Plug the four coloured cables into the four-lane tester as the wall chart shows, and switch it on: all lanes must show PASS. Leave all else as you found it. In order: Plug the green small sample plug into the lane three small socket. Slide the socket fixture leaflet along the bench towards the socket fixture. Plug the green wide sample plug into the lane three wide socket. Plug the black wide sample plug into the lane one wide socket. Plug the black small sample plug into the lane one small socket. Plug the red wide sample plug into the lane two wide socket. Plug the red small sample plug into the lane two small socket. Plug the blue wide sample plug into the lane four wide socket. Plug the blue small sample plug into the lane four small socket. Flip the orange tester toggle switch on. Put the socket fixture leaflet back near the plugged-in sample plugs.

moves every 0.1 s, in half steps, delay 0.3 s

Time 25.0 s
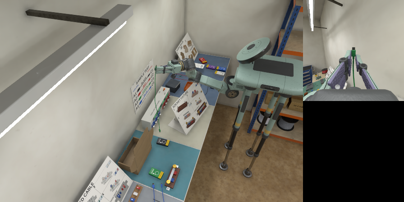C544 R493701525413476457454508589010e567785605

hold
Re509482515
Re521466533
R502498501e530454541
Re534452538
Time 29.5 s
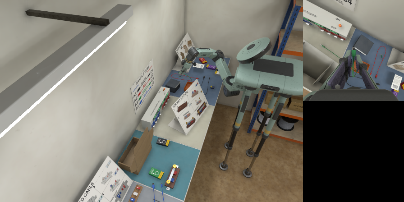C544 R545807649467593515504485599010e631791684

R502606494484518471500e487508501
R497598481490514483500e484514502
R486590466496512494500e475526502
R477580453498510499500e465528500
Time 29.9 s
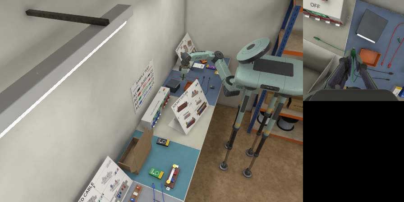C544 R548829652495600503519498598010e630795685

R468564438500506500500e451518492
R463552430
R457540423499502502500
R452532419
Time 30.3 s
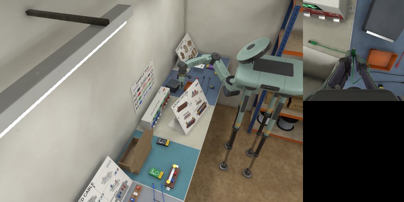C544 R545847644501600500527500596010e625799685

R456526431e436506473
R461524444e445502472
R469520461
R474514474
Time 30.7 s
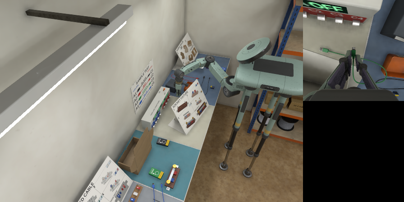C544 R536856628500600500528500596010e611802681

R481510488
R490506498
R495504502
hold
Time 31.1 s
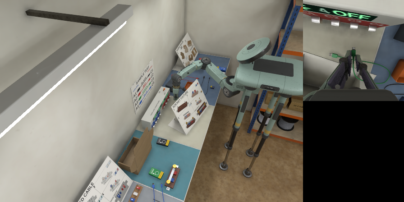C544 R529859620500600500528500596010e601803676

R500500500
hold
hold
hold
hold
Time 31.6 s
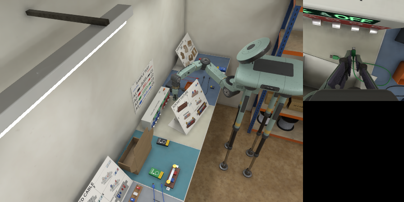C544 R528860620500600500528500596010e600804675

R493506501
R485512504
R475520507
R470522509502500501500
R475520509
R482514507
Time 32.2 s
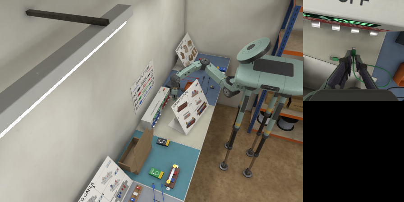C544 R526862621500600500528500596010e599804675

R490508504
hold
hold
hold
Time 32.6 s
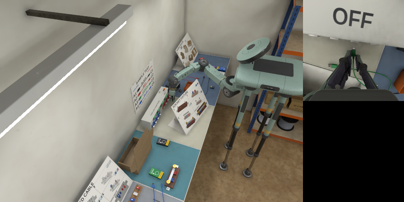C544 R522865622500600500528500596010e596807673

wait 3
R490500502499500497500
R480500507498500495500e485500489
R482502506e487498490
R490500504
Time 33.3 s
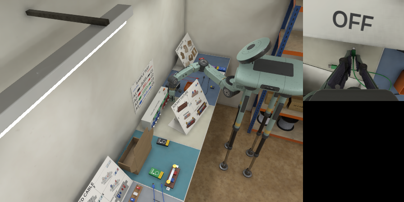C544 R521866623500600500528500596010e596807673

R498500504
R499500506
R501500509
R501500509500502500500
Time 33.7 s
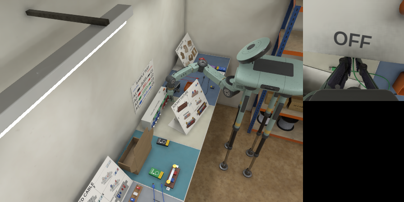C544 R518866623502600499528500596010e594807672

R499500506500510500500
R497502503502516501500
R493502501502520501500
R491500501502518501500
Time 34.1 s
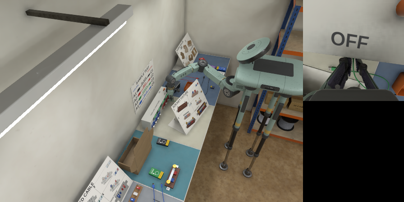C544 R518866624502600499527501596010e594807672

R493500501502512501500
R494502504
hold
hold
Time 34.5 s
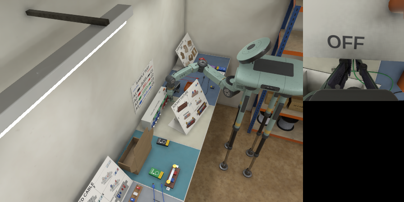C544 R518866623502600499538500593010e593807671

R491502505
R486502507
R482502507
R479502508501502503500
R483502508
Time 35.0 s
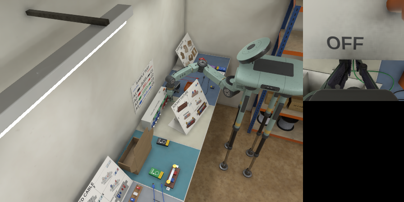C544 R518866623502600499540500592010e593807671

R486502507
R494502504
R503502499502500505521e510494507
R504502500e507490503
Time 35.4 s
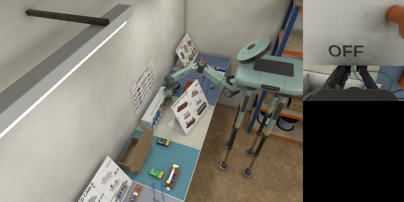C544 R517865624504600499540500592010e592808670

hold
hold
hold
hold
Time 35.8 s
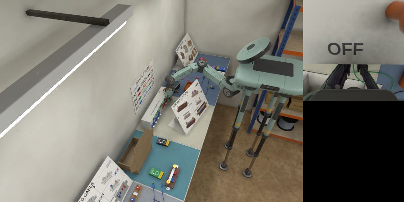C544 R517866624502600499540500592017e593807671

hold
hold
R503488499
R503474497498500499504
R509450493
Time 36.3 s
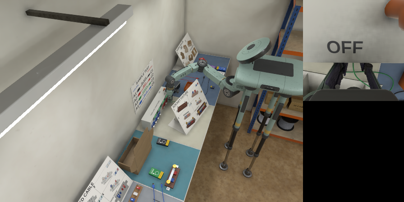C544 R517866624502600500540500592031e593807671

R511432489498496499511
R515412485498492499500e506460492
R518402479496488498510e505452487
R519396476493482497500e504458486
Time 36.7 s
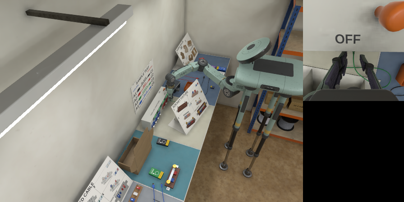C544 R518858623502600499540500592036e594805671

R518398473489474495503e496468483
R517398470485466494500e489474480
R516398468481458494500e484478476
R517404466478452495500e482486477
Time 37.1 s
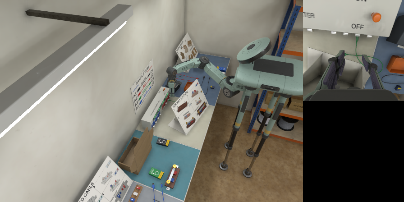C544 R522838618503600495530504595050e595796669

R518416464476446496500e479496478
R521424461470440500500e475508483
R524438460467438501500e478514486
R530452456464434504500e491502492
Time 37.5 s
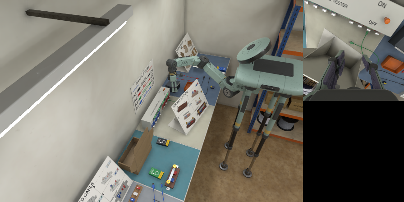C544 R526817612510598484499517599050e593791665

R536466450462434508500e494512499
R545480452463442510500e495532511
R544494458468454508500e494544515
R538504468476468505500
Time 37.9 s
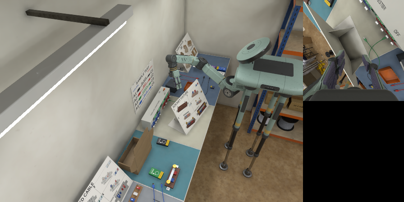C544 R531805603519592467456538582050e589792661

R526506479485480504500
R513504490493490501500
R504502495
hold
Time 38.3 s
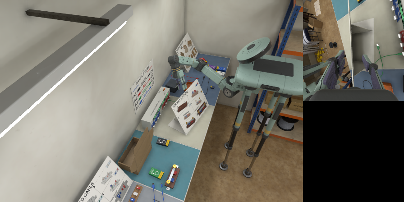C544 R540804595526586456433549556050e588799664

hold
hold
hold
hold
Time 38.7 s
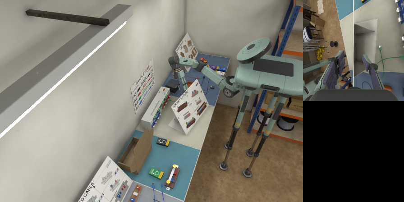C544 R541804594527585455431550553050e588801664

R503508497500500500496
R509518493500500500487
R515530491
R518536488500500500483
R519540486e514524519
R518540488500500500494e513522516
R513532490e510520513
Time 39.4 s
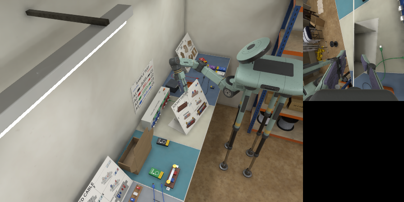C544 R543808593527585455431550553039e588803666

R509524493e507516509
R506512496
hold
hold
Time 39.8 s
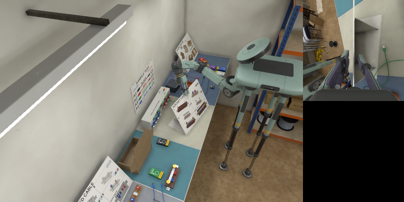C544 R546816590527585455431550553025e590808669

R500500500500500500475
hold
hold
hold
hold
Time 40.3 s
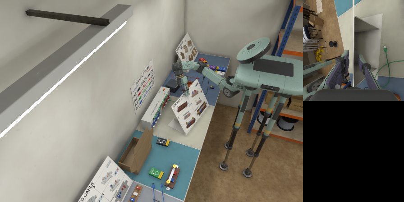C544 R547817590527585455431550553025e590809669

hold
hold
hold
hold
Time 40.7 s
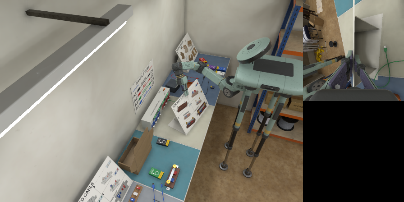C544 R547817590527585455431550553003e590809669

hold
R499496497
R501490494
R508486482500496500500
R514486467500490500500
R522490448498484499500
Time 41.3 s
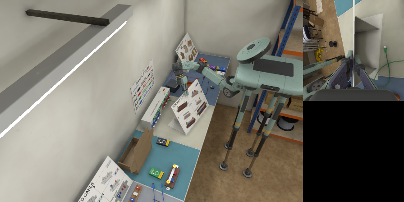C544 R547817590527585455431550553002e590809669

R527494437498482499500
R529498432498480499500e466492464
R527498431498480499500e468488462
R517498429498484499500
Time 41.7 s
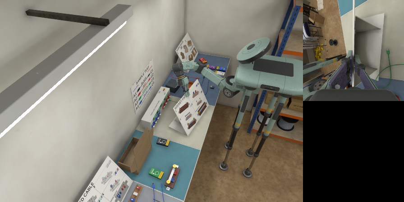C544 R550815583529585457428549549002e587807666

R506498431499488497500
R490498431
R477500431e466486446
R471500431499500502500
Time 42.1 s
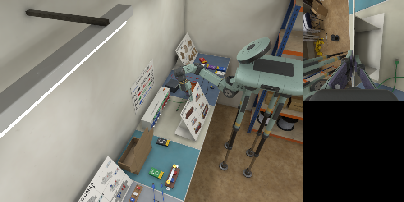C544 R555815569535585461422549538002e580805658

R470498433
R469498430
R469498430e473488436
R470500433e478490440
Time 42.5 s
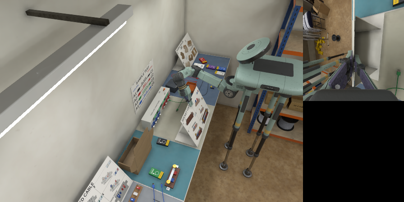C544 R551815555537585462421550536002e573803646

R470498433e476490433
R470498433e481490433
R469498430e484488430
R469498430
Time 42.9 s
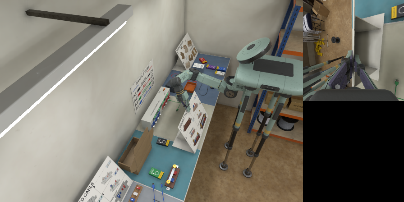C544 R545815540536585462421550536002e567800632

R471498431
R472500434
R472502438
R477506451
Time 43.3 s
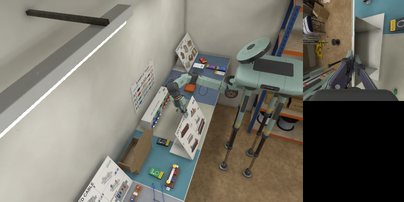C544 R539815526536585462421550536002e563798617

R485508470
R493508486e499502487
R497506497e500498500
R500504500
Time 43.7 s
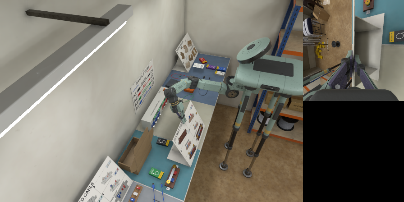C544 R534815513536585462421549536002e561798603

R500504500500500500534
hold
hold
hold
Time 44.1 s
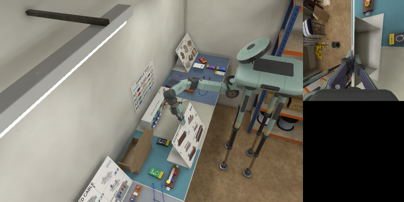C544 R532817511536585462421550536002e561798601

hold
hold
hold
hold
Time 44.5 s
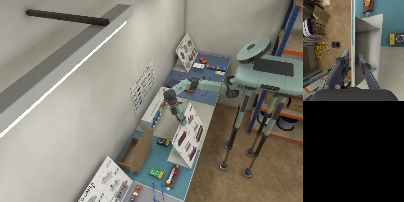C544 R533817511536585462421550536029e561799601

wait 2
R497492503
R492484503
R486472507
R480462511
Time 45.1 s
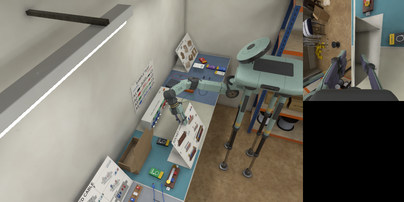C544 R533817511536585462421550536040e561799601

R474456526501500503500
R474460541505500504497
R475468563508498508500
R476480581511498511500e510472537
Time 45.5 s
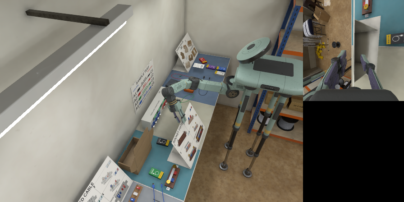C544 R529811513536585462421550536040e562796598

R479494595513498514500e512476559
R485504602515498515500e511484572
R491520603515496515500e510496583
R496532601515496515500e512500588
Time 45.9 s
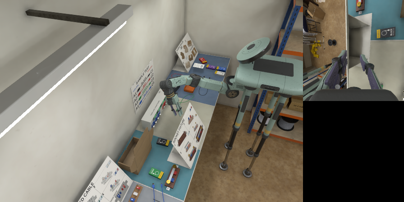C544 R524805527531589467418542538037e564791601

R502544597516498513500e518506590
R506552594516498513500e521510589
R507558595516496513500e525512589
R506556592515496515500e529512584
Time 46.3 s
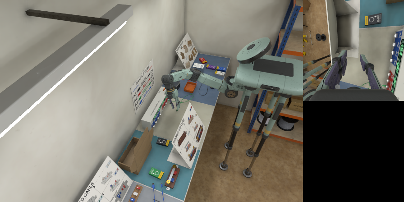C544 R522810548521595477413529540037e567789618

R507560590516498513500e532516579
R510562585512498512500e533520575
R512570579509498508500e533526571
R516576574508498506500e534532569
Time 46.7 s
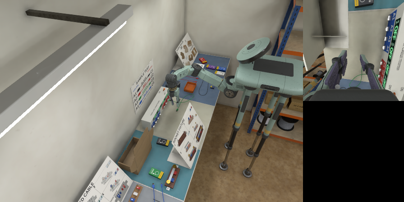C544 R523822568510599489410514540037e572791637

R518580569507498505500e532540564
R518584564505500504500e535540561
R520586565505500504500e538540558
R521586563e538540553
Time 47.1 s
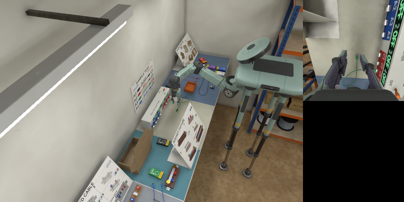C544 R526837584504600495408506540037e579797652

R517574557504498502500
R514566549504500502500
R512546533504500502500
R508530523
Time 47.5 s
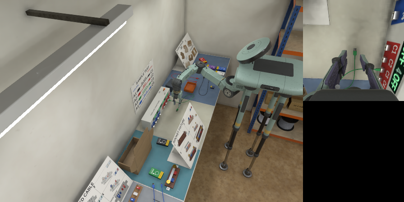C544 R530854597501600498408502540037e586805665

R504512510
R500504504
hold
hold
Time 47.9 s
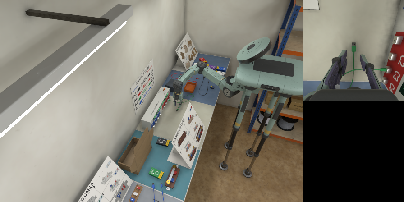C544 R532863604500600500408500539037e591811671

R500500500
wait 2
R500516500
R501532498
R499546497e502518505
R499550497e499516502
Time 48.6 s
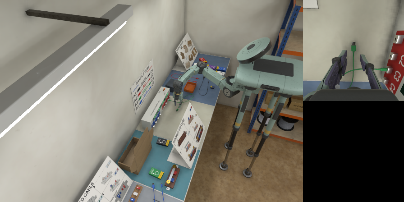C544 R532863604500600500408500539037e592811671

R500540500
R500524500
hold
hold
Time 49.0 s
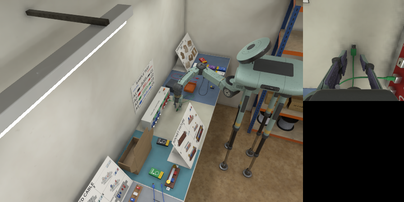C544 R532873604501600500408501539037e591815671

R500500500499500502463
hold
R500500500500500500500
hold
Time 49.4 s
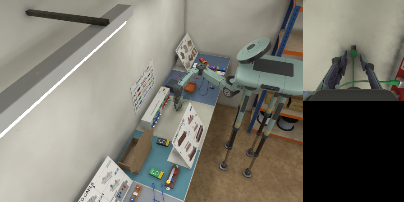C544 R532875604500600500408500539037e591816671

hold
hold
hold
hold
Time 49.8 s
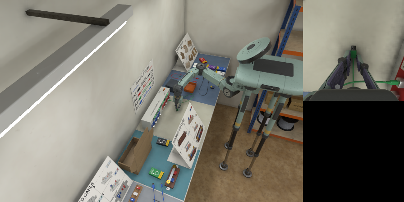C544 R532875604500600500408500539015e591816672

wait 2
R500492500
R500484500
R496468494500508500500
R490456487500518500500
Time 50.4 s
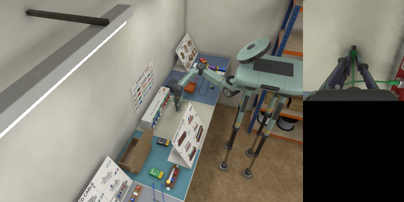C544 R532875604500600500408500539015e591816672

R481446474500532500500
R470444463500548500500e466460462
R459452448500562500500e457458449
R451464438500570500500e450464439
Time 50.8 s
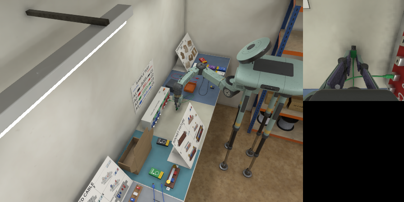C544 R531869602500600500411500545015e590814670

R445482431500574500500e445478431
R442494427500574500500e446484427
R441500425501576503500e449488422
R439500424501576503500e452492419
